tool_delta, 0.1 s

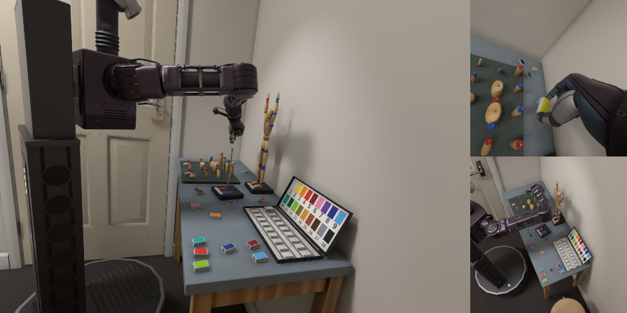R 8 160 1039, 0 100 1, 34 -1 94, 15, tips 13 20 104, 13 58 105, 6 37 54, -8 34 49, -18 34 44. Base. Camera 345, 3 22 97, 99 -12 0

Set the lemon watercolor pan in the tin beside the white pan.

R500467459501500516485t500511498i502488497m500501499r500501499l500501499 B500500500
